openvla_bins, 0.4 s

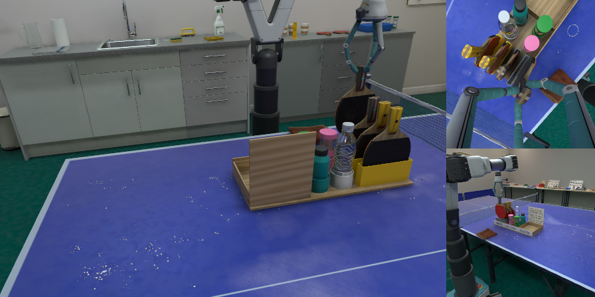R 436 -245 1024, 4 90 44, -28 -41 87, 21, tips 0 -8 195, 20 7 198, -20 6 198. Base. Camera 576, -4 -90 -44

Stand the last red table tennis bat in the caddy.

134 131 124 129 136 132 9 128 128 128 129 128 129 128 128 128 128 128 128
